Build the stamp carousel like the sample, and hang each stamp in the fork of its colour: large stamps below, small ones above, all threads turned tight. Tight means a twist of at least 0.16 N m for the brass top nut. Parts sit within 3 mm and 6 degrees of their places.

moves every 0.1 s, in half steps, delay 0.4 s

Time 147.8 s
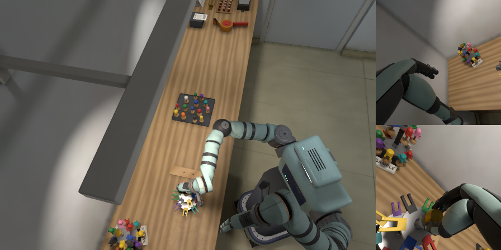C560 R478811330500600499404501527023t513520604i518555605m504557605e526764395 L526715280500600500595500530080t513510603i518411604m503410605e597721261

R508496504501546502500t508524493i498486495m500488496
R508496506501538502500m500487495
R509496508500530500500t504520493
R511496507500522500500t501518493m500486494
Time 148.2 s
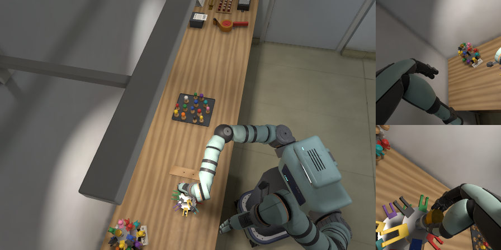C560 R477811330501600500423501564023t510521604i519554605m504559606e528759383 L526715280500600500595500530080t513510603i518411604m503410605e597721261

Rt499519493m500490497
R515494508500504500500
hold
hold
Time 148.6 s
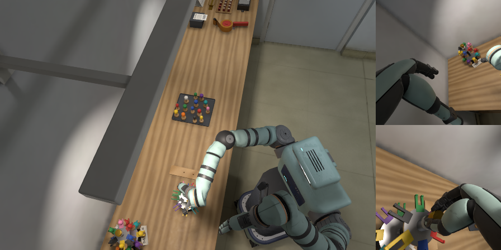C560 R476811330500600500438500578016t517526603i518551604m504558606e529758378 L525715279500600500595500530080t513510603i518411604m503410605e597721261

hold
R508494506
hold
hold
Rt497518493i499488496m499487496
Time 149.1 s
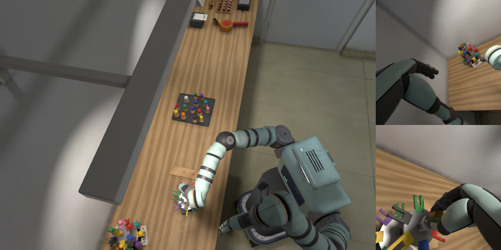C560 R476811330500600500440500580015t518527603i518551604m505559606e530758376 L526715279500600500595500530080t513510603i518411604m503410605e598720260

Rt498511497i499493498m500492498
Rt499500500i500499500m500499500
Rt498496501i500502500m501502500
Rt498496501i500502500m500502500
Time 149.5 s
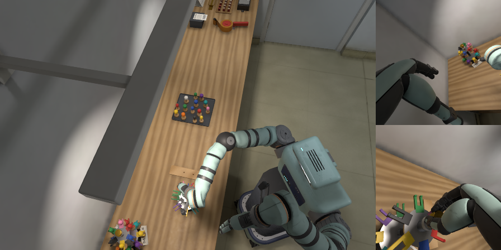C560 R476811330500600500440500580014t518528603i518550604m504558606e530758376 L526715280500600500595500530080t513510603i518411604m503410605e598721261

Rt497496500i500502499m500503499
Rt496496500i500501499m500503500
Rt494491501i499507500m500507500
Rt492488501i499511501m500505500
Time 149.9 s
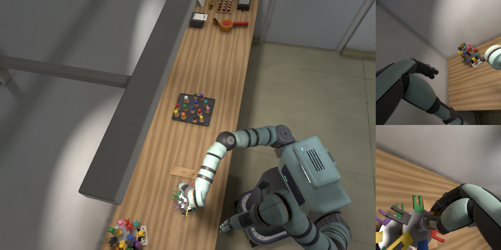C560 R477810330500600500441500580017t522527603i518553605m504560606e530758376 L526715280500600500595500530080t513510603i518411604m503410605e597721261

Rt492487500i499511500
Rt496494500i500505500m499500499
Rt499499500
hold
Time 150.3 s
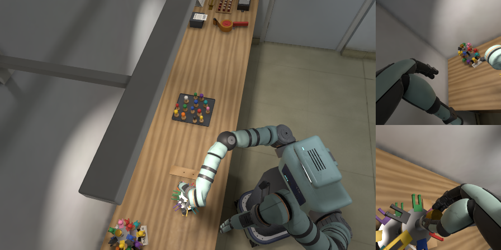C560 R477810330500600500441500580029t518520604i518559605m504565606e530758376 L526715280500600500595500530080t513510603i518411604m503410605e597721261

hold
hold
R507498502500484500500
R510498505500468500500
R508498506500462500500
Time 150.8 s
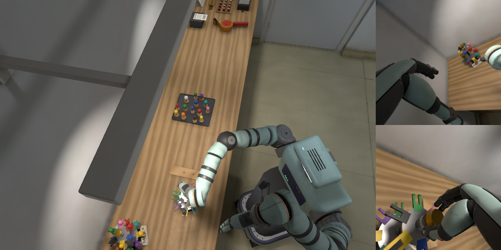C560 R477810330500600500441500580040t513513604i518566605m503566605e530759376 L526715280500600500595500530080t513510603i518411604m503410605e597721261

R504498505500462500500
R503496503500462500500
R503496501499466498500
R503496501499478498500
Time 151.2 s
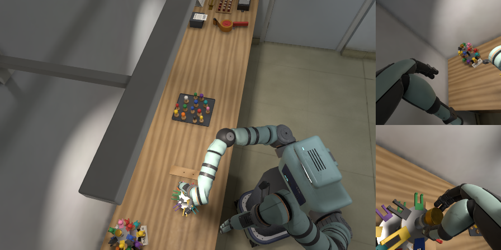C560 R478811331500600500426500567040t513513604i518566605m503566605e528759382 L526715280500600500595500530080t513510603i518411604m503410605e597721261

R503498501
R502498499498500501500
hold
R503496501t500503500i500498500m500498500
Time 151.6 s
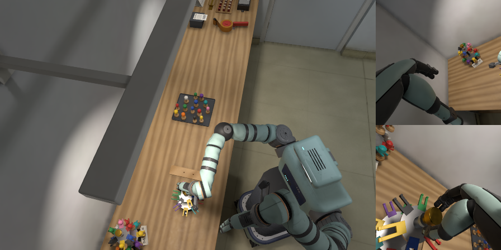C560 R478810331501600500413500549040t513513604i518566605m503566605e527760388 L526715280500600500595500530080t513510603i518411604m503410605e597721261

Rt500505500i500495500m500496500
Rm500496500
Rt500504500i500496500m500496500
Rt500504500i500496500m500496500
Ri500496500m500496500
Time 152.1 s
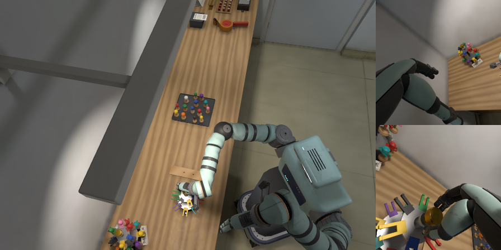C560 R478811331500600500412501548039t513513604i518566605m503565605e527760390 L526715280500600500595500530080t513510603i518411604m503410605e597721261

Rt500499500i500496500m500496500
Ri500501500m500496500
Rt500506499i500497500m500499500
Rt501517496i500490497m500496498
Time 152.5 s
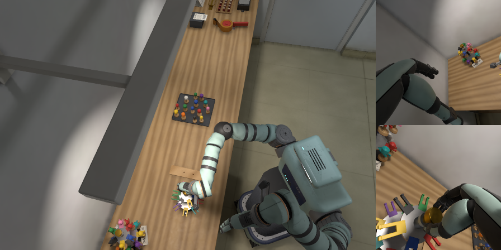C560 R478811331500600500412501548029t513518604i518560605m503560605e527760390 L526715280500600500595500530080t513510603i518411604m503410605e597721261

Rt502521495i500488497m500495498
Rt502519495m500494498
R503496501500502500500t502520495i499487497m501493498
R503496501500518500500t502520494i499487496
R503496501500532500500i499486496
R502498499500536500500t503522492m500492497
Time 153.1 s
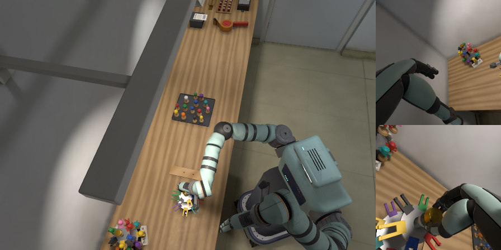C560 R478811331500600500412501548025t513520604i518558605m503557605e527760390 L526715280500600500595500530080t513510603i518411604m503410605e597721261

R503496501501534502500t505525492i498484495m500491497
R505496503500528500500t508527490i498483494m500490496
R505496503500522500500
R503496501500518500500t510527490
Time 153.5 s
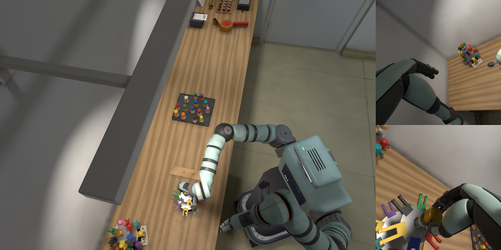C560 R478810331501600499419501558024t511520604i519557605m504557605e528759386 L526715280500600500595500530080t513510603i518411604m503410605e597721261

R503496501500514500500t511527490
hold
hold
Rt512527490
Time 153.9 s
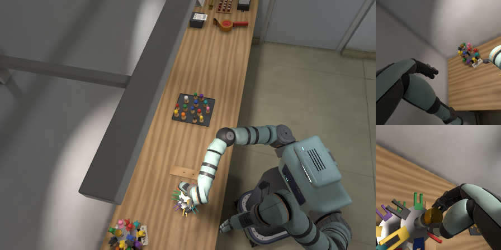C560 R478811331500600499433500574023t507521604i519557605m504557605e529758380 L526715280500600500595500530080t513510603i518411604m503410605e597721261

hold
hold
Rt513527490
hold
hold
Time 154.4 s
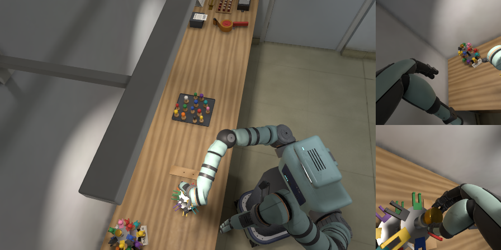C560 R478810331500600500437500578023t508521604i519557605m503557605e530758378 L526715280500600500595500530080t513510603i518411604m503410605e597721261

Rt507514497i499491498m500495499
R503498501500504500500t499500500i500499500m500499500
Rt499499500i500501500m500501500
Rt499499500i500502500m500502500
Rt500499500i500502500m500502500
Rt500498500i500502500m500503500
Rt502492500i499507500m500507500
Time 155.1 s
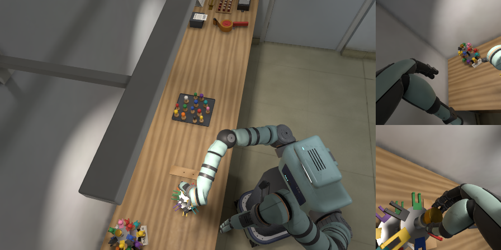C560 R478810331500600500438501579026t509519604i519558605m503558605e530758378 L526715280500600500595500530080t513510603i518411604m503410605e597721261

Rt503494500i499506500m500505500
Rt503496500i499504500
R503492501m500501500
R503476501t502500500
R503462508500498500500
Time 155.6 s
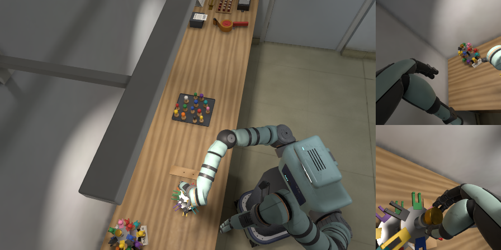C560 R478811331500600500439501579036t509514604i519563605m503564605e530758377 L526715280500600500595500530080t513510603i518411604m503410605e597721261

R500462532498492501500
R498472558497488503500
R494496582493486504500
R492518594492484503500e493522616
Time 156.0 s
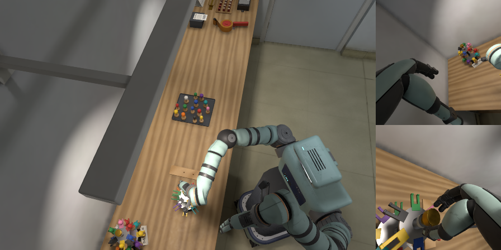C560 R478808331500600500438501579040t512512604i518566605m503565605e530757377 L526715280500600500595500530080t513510603i518411604m503410605e597721261

R491528598492482503500
R490532596491480505500
R492534594491478505500
R494536593491478505500
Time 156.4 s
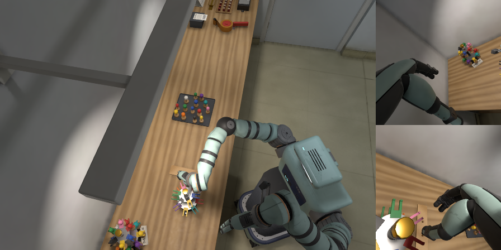C560 R476806347498600495430502571040t513512604i518566605m503566605e529755399 L527715280500600500595500530080t513510603i518411604m503410605e597721261

R493536591491478505500
R493536591491478505500
R493538591489478506500
R491540592489476506500
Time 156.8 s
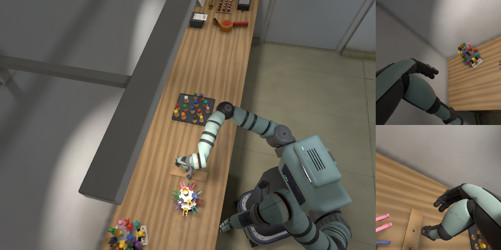C560 R474814368495599488419504559040t513512604i518566605m503566605e533763424 L526715280500600500595500530080t513510603i518411604m503410605e597721261

R491540592491476505500
R493540591491478505500
R494538589489478506500
R493538587489478506500
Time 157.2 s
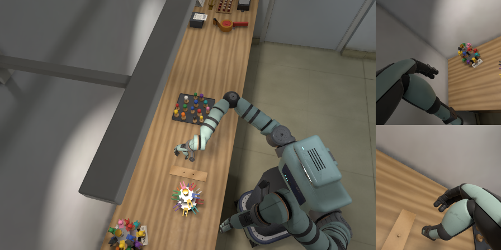C560 R472822386494598480411504545040t513512604i518566605m503566605e541768440 L526715280500600500595500530080t513510603i518411604m503410605e597721261

R492540587491478505500
R492540587491480505500
R491538585491482505500
R493536580493484504500
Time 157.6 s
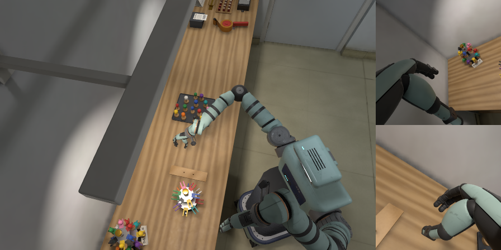C560 R469831406495596472404503529040t513512604i518566605m503566605e553772452 L526715281500600500595500530080t513510603i518411604m503410605e597721261

R495528565497488503500
R496518546497492505500
R499508523
R502498506501498502500
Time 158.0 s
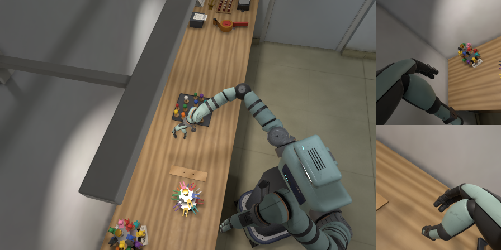C560 R467841425497593465401502514040t513512604i518566605m503566605e559774457 L526715281500600500595500530080t513510603i518411604m503410605e597721261

hold
R503496497
hold
hold
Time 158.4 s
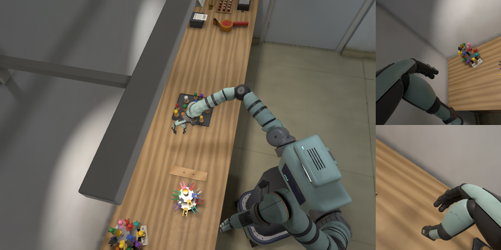C560 R466845434496593463400500509040t513512604i518566605m503566605e559777457 L526715281500600500595500530080t513510603i518411604m503410605e597721261

R503496497
R503496495
hold
hold
hold
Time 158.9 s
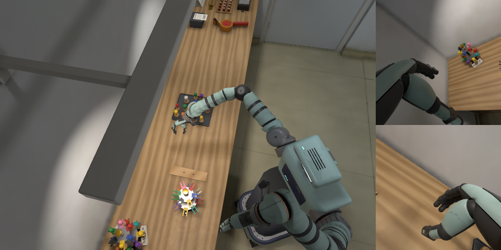C560 R466845434496593463400500509040t513512604i518566605m503566605e559777457 L526715281500600500595500530080t513510603i518411604m503410605e597721261

R504496499499500498500 B502499496
B505496485
B510492469
B515488455
R497502503500500500500 B519485443
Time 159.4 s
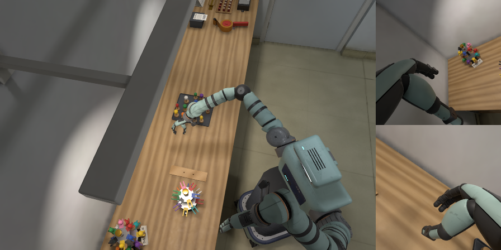C560 R466845434496593463400500509040t513512604i518566605m503566605e559777458 L526715281500600500595500530080t513510603i518411604m503410605e596721261

B521482436
B522481432
R504494501 B522482433
B520484439
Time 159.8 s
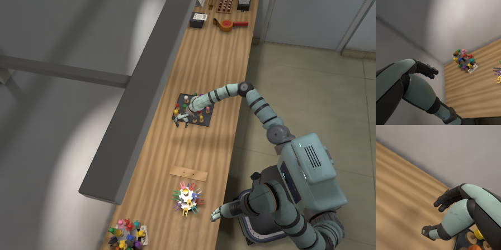C560 R470844449494593463402500518040t513512604i518566605m503566605e564778465 L517715291499600500598501521080t513510603i518411604m503410605e585721267

B516486448
B512489461
B508494476
hold
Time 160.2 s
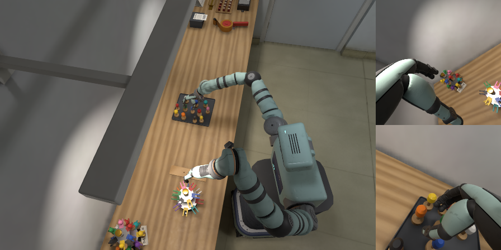C560 R482845486487593465407501537040t513512604i518566605m503566605e579777482 L496715323500600499600500501080t513510603i518411604m503410605e559721283

hold
hold
hold
hold
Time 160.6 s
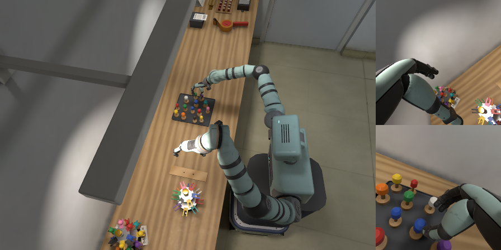C560 R495845507482593467412500548040t513512604i518566605m503566605e590777491 L489715343500600499599500489080t513510603i518411604m503410605e546721295

hold
hold
hold
hold
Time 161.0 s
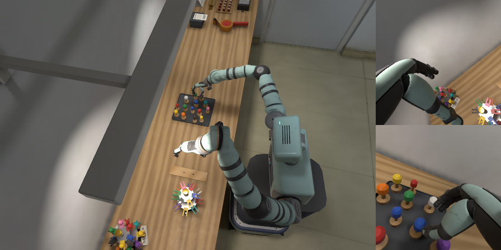C560 R495844506482593467412500548040t513512604i518566605m503566605e590777491 L489715341500600500599500489080t513510603i518411604m503410605e545721295

hold
R493518485t500502500i500499500m500499500
R486542477t500506500i499496500m500498500
R487548481t500502500i500499500m500499500
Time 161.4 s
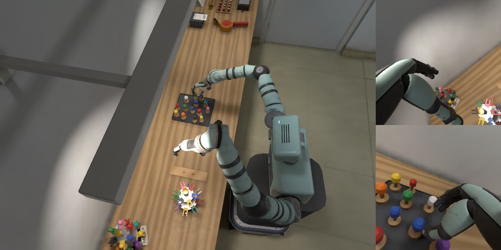C560 R495845506482593467412500548040t513512604i518566605m503566605e590777491 L489715342500600500599500489080t513510603i518411604m503410605e545721296

R494544489
R501538496i500501500
R503530497
R503514497
